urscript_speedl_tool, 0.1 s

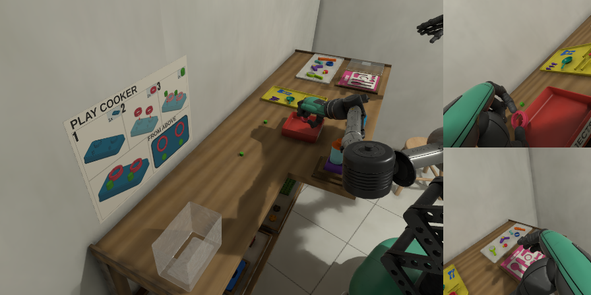R 769 344 1179, -76 64 13, 9 -10 99, 96, tips 15 -12 123, 21 106 124, 4 106 125, -13 107 122, -28 104 102. L 292 573 940, -25 90 35, 56 43 -71, 14, tips 17 -26 107, 17 -66 108, 7 -45 63, -10 -42 56, -22 -41 51. Base. Camera 650, 0 60 80, 100 0 0

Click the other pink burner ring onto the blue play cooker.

speedl(in_tool([0.000, 0.000, 0.000, 0.00, 0.00, 0.00]), a=5) # right
rq_move(0) # right
set_thumb([0.000, 0.000, 0.000]) # right
set_index([0.000, 0.000, 0.000]) # right
set_middle([0.000, 0.000, 0.000]) # right
set_ring([0.000, 0.000, 0.000]) # right
set_little([0.000, 0.000, 0.000]) # right
speedl(in_tool([0.238, 0.023, -0.014, 0.15, 0.22, 0.30]), a=5) # left
rq_move(255) # left
set_thumb([0.000, 0.000, 0.000]) # left
set_index([0.000, 0.000, 0.000]) # left
set_middle([0.000, 0.000, 0.000]) # left
set_ring([0.000, 0.000, 0.000]) # left
set_little([0.000, 0.000, 0.000]) # left
set_base([0.000, 0.000, 0.00])
